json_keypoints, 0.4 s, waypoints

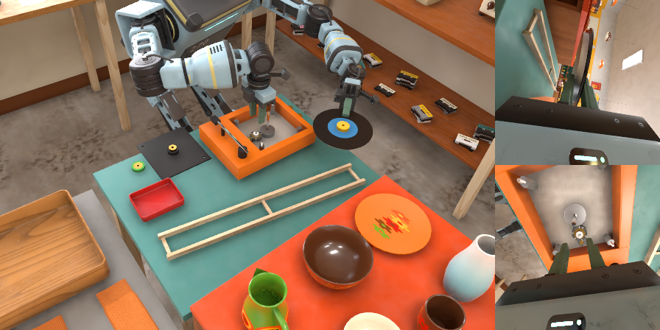R 550 -232 109, 0 1 -100, 97 -24 0, 33. L 764 -73 131, 43 -90 -1, 1 0 100, 13. Camera 1231 -1097 1030, -44 54 -72, 75 66 3
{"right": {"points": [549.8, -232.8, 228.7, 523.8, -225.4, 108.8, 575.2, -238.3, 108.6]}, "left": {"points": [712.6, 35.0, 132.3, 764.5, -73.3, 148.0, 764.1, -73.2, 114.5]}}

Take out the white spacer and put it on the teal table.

{"right": {"points": [551.4, -237.2, 164.9, 525.8, -230.3, 44.9, 577.2, -243.1, 44.9]}, "left": {"points": [712.6, 35.5, 133.2, 764.3, -72.7, 143.7, 764.2, -72.8, 123.7]}}
